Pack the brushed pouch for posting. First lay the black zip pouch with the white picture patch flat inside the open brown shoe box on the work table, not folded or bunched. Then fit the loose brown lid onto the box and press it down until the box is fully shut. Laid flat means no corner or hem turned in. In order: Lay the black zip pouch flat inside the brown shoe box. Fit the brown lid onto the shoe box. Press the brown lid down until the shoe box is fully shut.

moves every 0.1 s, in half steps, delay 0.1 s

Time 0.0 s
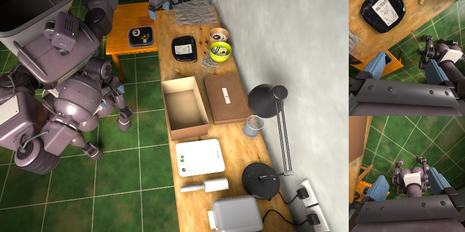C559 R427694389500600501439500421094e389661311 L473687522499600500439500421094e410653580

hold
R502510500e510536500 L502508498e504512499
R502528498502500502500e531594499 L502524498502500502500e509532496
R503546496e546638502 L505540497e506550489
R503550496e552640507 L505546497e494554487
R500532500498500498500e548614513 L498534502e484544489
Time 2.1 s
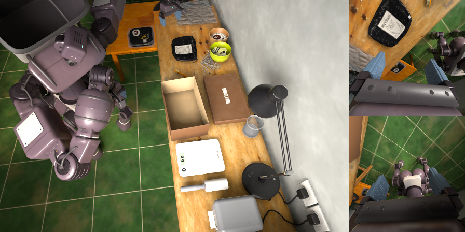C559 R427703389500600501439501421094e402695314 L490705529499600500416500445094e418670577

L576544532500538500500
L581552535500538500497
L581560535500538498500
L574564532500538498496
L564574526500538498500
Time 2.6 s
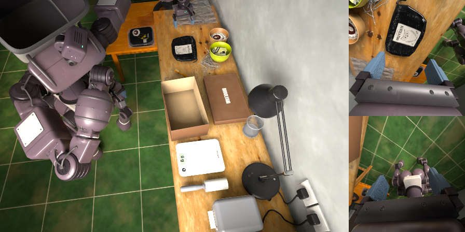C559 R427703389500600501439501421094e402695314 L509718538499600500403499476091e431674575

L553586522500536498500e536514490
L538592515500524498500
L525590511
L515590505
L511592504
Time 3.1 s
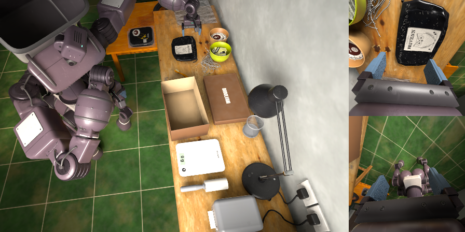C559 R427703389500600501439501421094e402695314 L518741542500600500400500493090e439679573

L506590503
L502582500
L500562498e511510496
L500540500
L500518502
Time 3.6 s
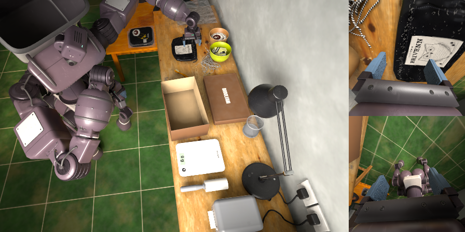C559 R427703389500600501439501421094e402695314 L518758542500600500400500493090e442683571

L500508500
hold
hold
hold
L500508500
L500524500
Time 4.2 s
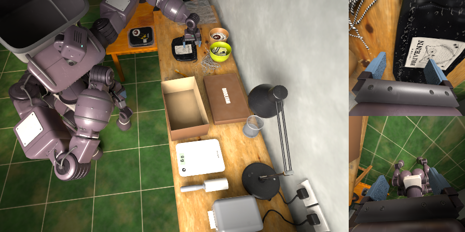C559 R427703389499600501439501421094e401695314 L518760542500600500400500493090e443683571

L500534500
L500534500
L500524500
L500514500
hold
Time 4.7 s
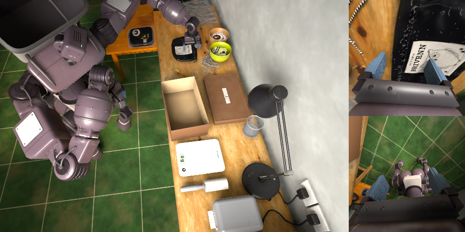C559 R427703389500600501439501421094e401694314 L518765542499600500400499494090e445685570

L500510502
L500508502498498498500
L500506502
L500506500499498496460
L500506500501500496460
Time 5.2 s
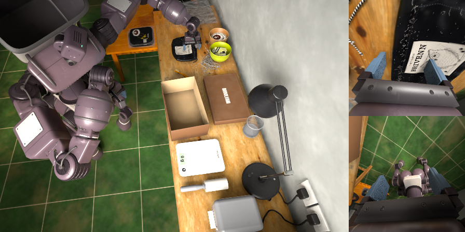C559 R427703389499600501439501421094e401695314 L518765542499600500400499493090e445685570

L500506500500500498460
hold
L500504502498500498460
L502504502499500496490
L502506502501500496490
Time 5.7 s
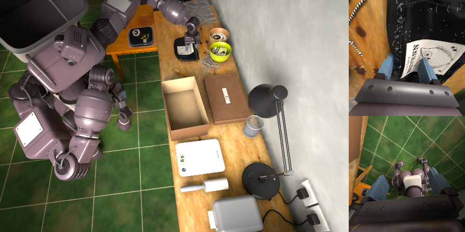C559 R427703389500600501439501421094e401695314 L518765542499600500400499493051e444685570

L502506500500500498490
L500506500500500500490
L498506502500498500490
L500506502500498498490
L500506502500500498490
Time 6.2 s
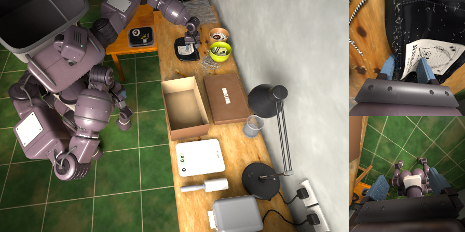C559 R427703389500600501439501421094e401695314 L518765542499600500400499493052e444685570

L500506502498500498490
L500506502498500498490
L500506502500500498490
L502506500500500498490
L502506500500500500490
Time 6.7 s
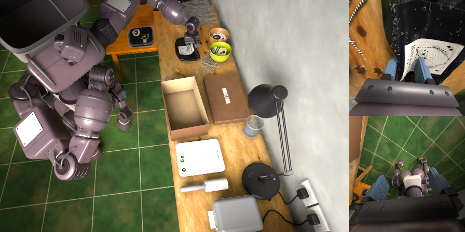C559 R427703389500600501439501421094e401695314 L518765542500600500400500493033e444685571

L502506500500500500490
L500506502500500498490
L500506502500500498490
L500506502498500500490
L502506500500500500493
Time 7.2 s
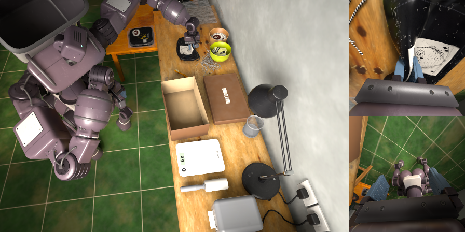C559 R427703389500600501439501421094e401695314 L518765542499600500400499493014e444685571

L500506502500500500493
L500506502500500498495
L500506502500500500495
L500506502500500500495
hold
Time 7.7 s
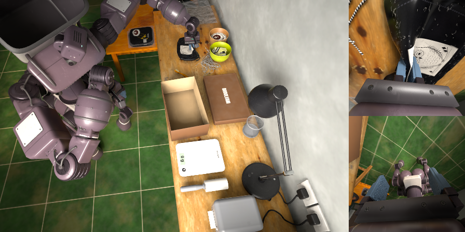C559 R427703389500600501439501421094e401695314 L518765542500600500400500493009e444685571

hold
L500490502
L500472502
L500438500
L498410500
L498392500
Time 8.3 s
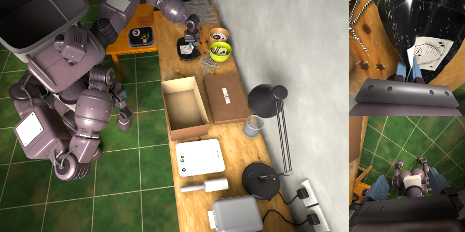C559 R427703389500600501439501421094e401694314 L518757542500600500400500493009e441683572

L498388502
L500386500e483470505
L498386500e489470502
L497386495e492470501
L496388489
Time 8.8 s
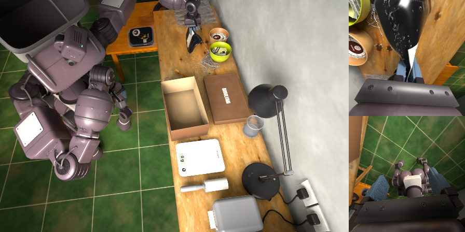C559 R427703389499600501439500421094e401695314 L518728542500600500400500493009e437676573

L496392475
L494398456
L491410437
L488426419500498500500
L489448404500496500500e538480480
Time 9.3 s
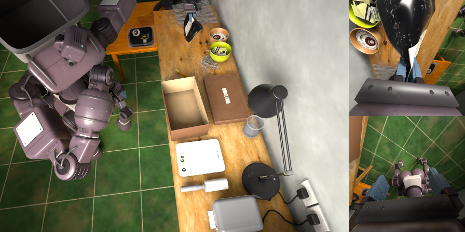C559 R427703389500600501439500421094e402695314 L517703532500600500400500493009e442671571

L487464394
L485480390498496502500
L486492388
L486500388500496500500
L486500386500496500500
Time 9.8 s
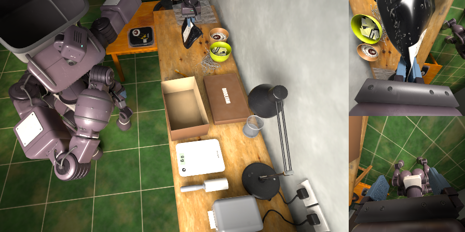C559 R427703389499600501439500421094e401695314 L513696505500600500401500489009e454668563

L486498386
L486500388498498500500
L486500388498498500500
L484500387500496500500
L486500386
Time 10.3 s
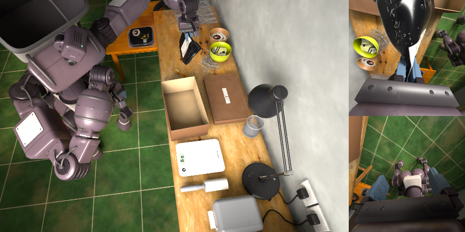C559 R427703389499600501439500421094e401695314 L510696479501600500401501487009e467666553

L486500386500496500500
L486498388
L486498388498496502500
L486500388
L486500386e550494403
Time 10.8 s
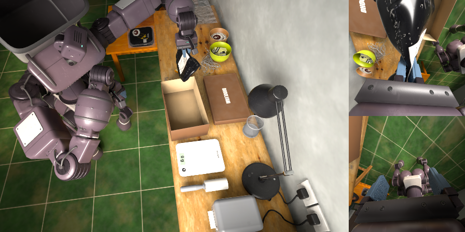C559 R427703389500600501439500421094e401694314 L506696450500600500401500484009e483662533

Re504504501 L484500387500498500500e545500398
L486500388500496500500
L485498392
L486498400498496500500
L490500421
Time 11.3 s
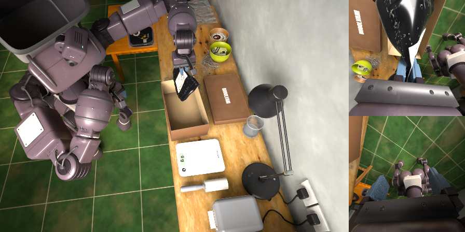C559 R427703389500600501439501421094e402695314 L503696422500600500402500481009e493661507

L495502448e509506451
L498498477e504506476
L499500494
hold
hold
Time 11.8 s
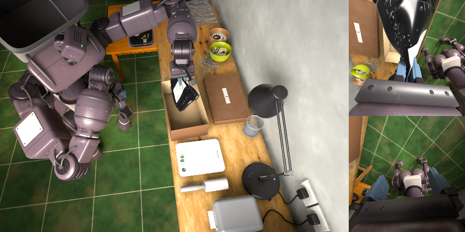C559 R427703389499600501439500421094e401695314 L501696410500600500402500480009e495661496

hold
hold
hold
hold
L500498502
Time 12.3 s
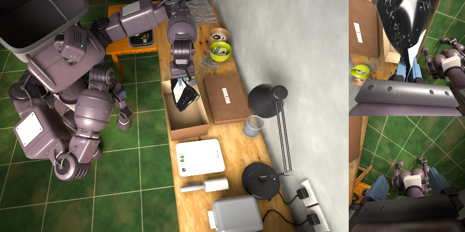C559 R427703389499600501439501421094e401695314 L501696410500600500402500480009e495661496

hold
hold
hold
hold
hold
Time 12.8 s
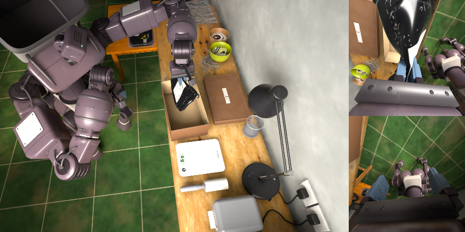C559 R427703389499600501439501421094e401695314 L501696410500600500402500480009e495661496

hold
L500516500
L500536500
L500568502
L499594504
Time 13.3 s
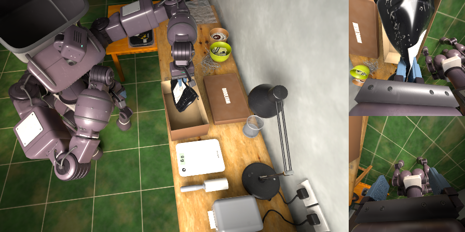C559 R427703389500600501439501421094e401695314 L501699410500600500402500480009e495662496

L499612504e507536507
L499616504
L499618504
L499616504
L503614505
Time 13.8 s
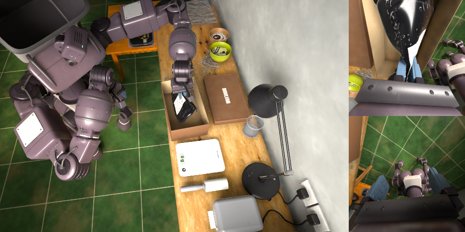C559 R427703389499600501439501421094e402695314 L501726411500600500402500480009e497669497

L507608505
L515590505
L521568506
L526558505e501504482
L526554505e502500480
